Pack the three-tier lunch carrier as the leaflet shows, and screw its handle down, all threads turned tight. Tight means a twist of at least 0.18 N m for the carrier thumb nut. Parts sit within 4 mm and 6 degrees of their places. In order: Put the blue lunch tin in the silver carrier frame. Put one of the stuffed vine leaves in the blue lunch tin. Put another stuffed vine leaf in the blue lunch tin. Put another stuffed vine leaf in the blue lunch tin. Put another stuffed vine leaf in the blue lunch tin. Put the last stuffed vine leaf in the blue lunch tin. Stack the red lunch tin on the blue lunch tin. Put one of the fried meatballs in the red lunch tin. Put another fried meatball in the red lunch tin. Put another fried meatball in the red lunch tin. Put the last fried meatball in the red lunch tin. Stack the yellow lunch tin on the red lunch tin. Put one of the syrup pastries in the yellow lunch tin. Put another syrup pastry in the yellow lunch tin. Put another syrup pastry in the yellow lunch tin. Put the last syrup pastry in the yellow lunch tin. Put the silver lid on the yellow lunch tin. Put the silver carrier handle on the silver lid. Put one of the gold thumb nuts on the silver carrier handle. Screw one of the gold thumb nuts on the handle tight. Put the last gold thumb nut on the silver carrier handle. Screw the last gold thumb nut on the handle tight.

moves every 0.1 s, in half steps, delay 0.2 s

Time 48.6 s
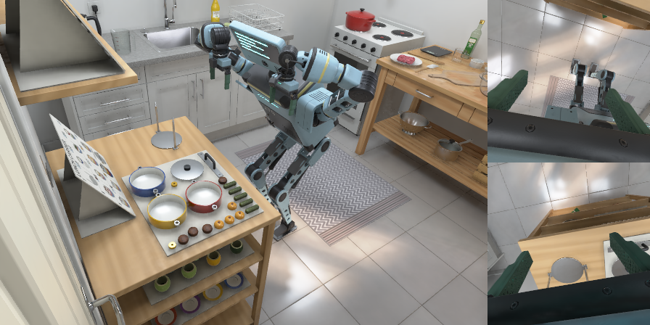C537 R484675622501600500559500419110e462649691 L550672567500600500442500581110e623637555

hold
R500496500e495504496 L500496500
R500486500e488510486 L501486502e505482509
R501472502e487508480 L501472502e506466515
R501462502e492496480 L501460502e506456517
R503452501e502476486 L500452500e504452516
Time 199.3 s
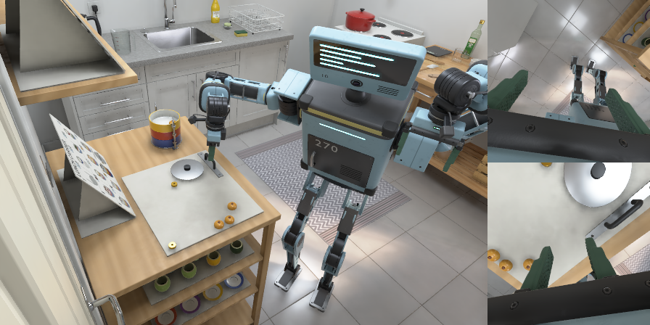C537 R483704519491600498493501600047e480664595 L628635437500600500416500554110e700595462

R551542420499496503500e489538404
R552546422499498503500
R549548425499498503500
R540546441499498503500
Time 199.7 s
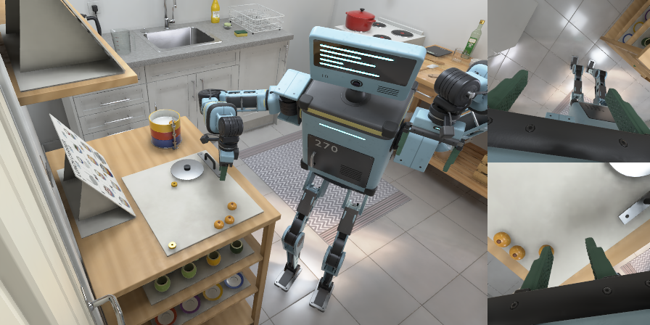C537 R495713501489599498491501600047e476674573 L628635437500600500416500554110e700595462

R527542461
R514530479
hold
R500504500
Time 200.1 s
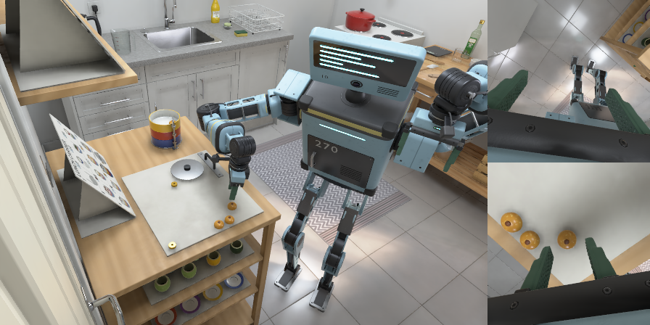C537 R504723488487599498490500600047e477682558 L628635436500600500416500554110e700595462

hold
R500500500500498500500
hold
hold
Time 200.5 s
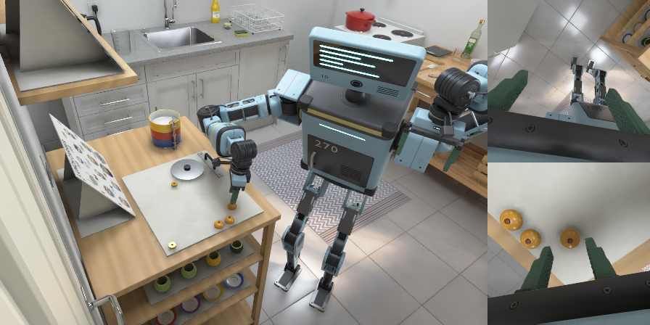C537 R504725487487599498490501599047e478683557 L628635437500600500416500554110e700595462

R500514500500500500495
R500530500
R498544501
R498550501
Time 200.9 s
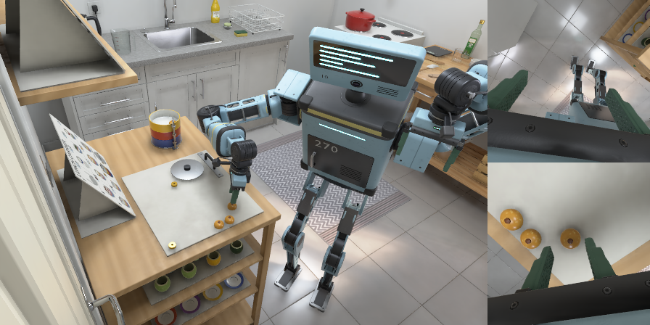C537 R504726487487599498489501599042e478683557 L628635437500600500416500554110e700595462

R500542500
R500528500
R500514500
hold
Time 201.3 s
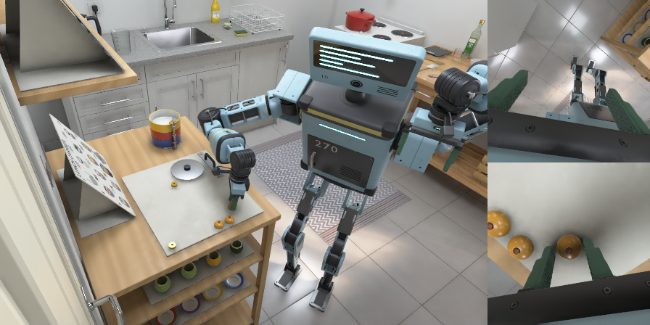C537 R504736487488599498489501599042e479687558 L628635437500600500416500554110e700595462

hold
R500500500501500502497
R500500500501500502496
hold
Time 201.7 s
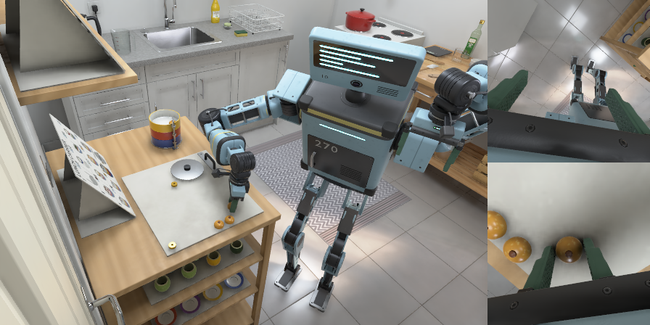C537 R504738487487599498489501599042e479688559 L628635437500600500416500554110e700595462

R500500500500500500497
hold
hold
hold
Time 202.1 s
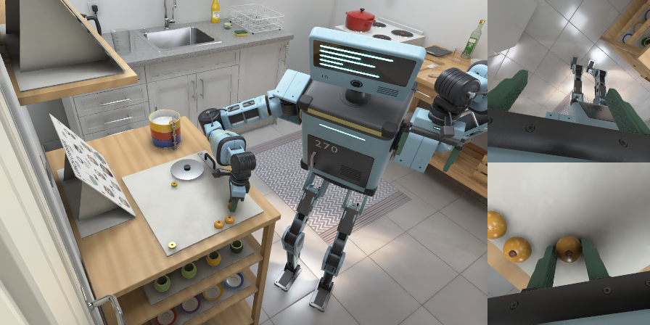C537 R504738487487599498489500599036e479688558 L628635437500600500416500554110e700595462

hold
hold
hold
R500500500500500500497
R500500500500500500496
R500500500500500500509
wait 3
R500496500
R498478501499500498500
R494458505
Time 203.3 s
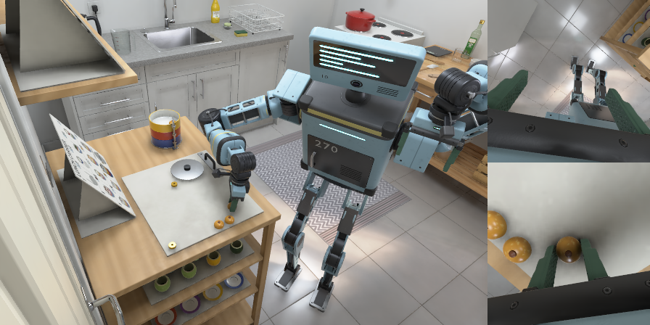C537 R504738487487599498489500599034e479688558 L628635437500600500416500554110e700595462

R479442524
R465434545e484450553
R452436560e487448572
R445444569500498500500
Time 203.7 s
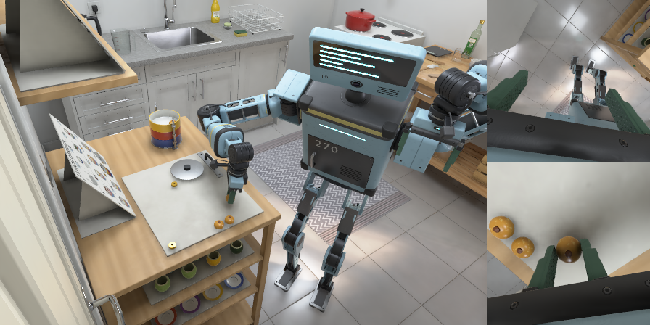C537 R501727491487599498489501599034e478684561 L628635436500600500416500554110e700595462

R441452573
R439454574
R440460576
R440462576
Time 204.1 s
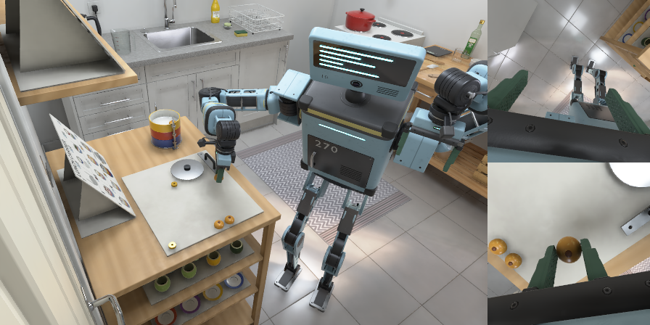C537 R488715506487599497488501599034e476673579 L628635437500600500416500554110e700595462

R438464577
R436466578
R437470579
R437470579501498502500
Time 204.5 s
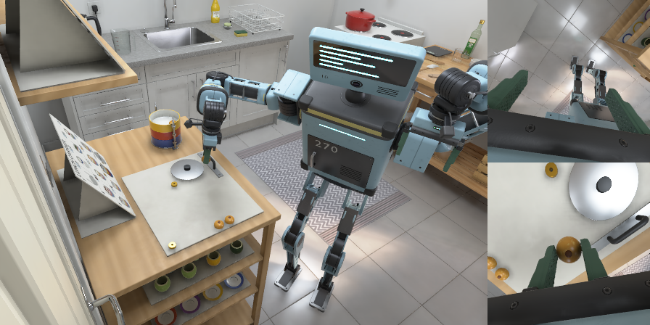C537 R474707523487599497488502599034e481664599 L628635437500600500416500554110e700595462

R436470578
R436472578
R436476580e535480543
R436478580500498500500e528490533
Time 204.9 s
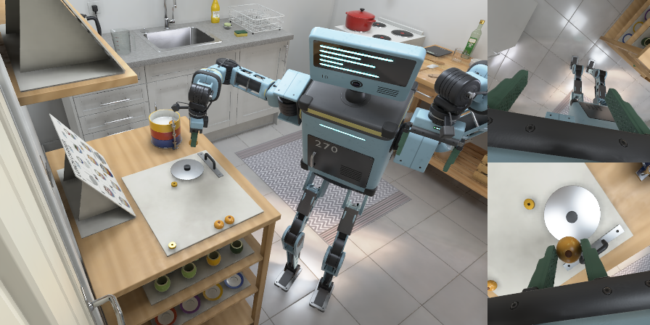C537 R460700540486599497487501599034e490655614 L628635437500600500416500554110e700595462

R436478580
R436480580
R436484580
R434482581
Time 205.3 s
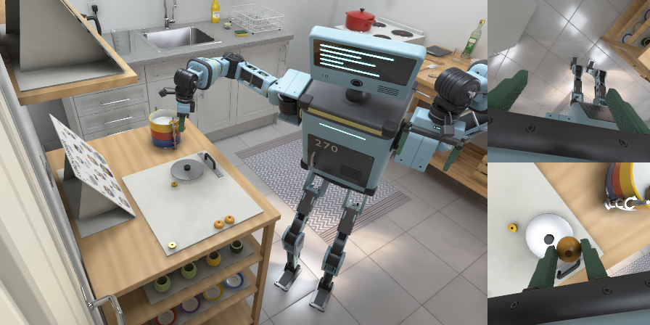C537 R445695558486599496486502599034e497651622 L628635437500600500416500554110e700595462

R434486581
R434490581501498502500e500506500
R434494581
R436500580
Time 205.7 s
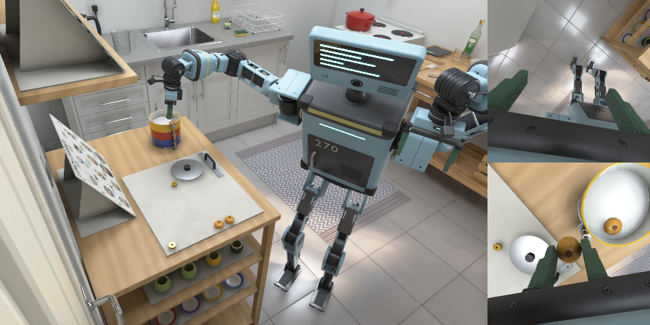C537 R430692576486599497486501599034e499649624 L628635437500600500416500554110e700595462

R436512578
R442526570
R461536547
R480538522
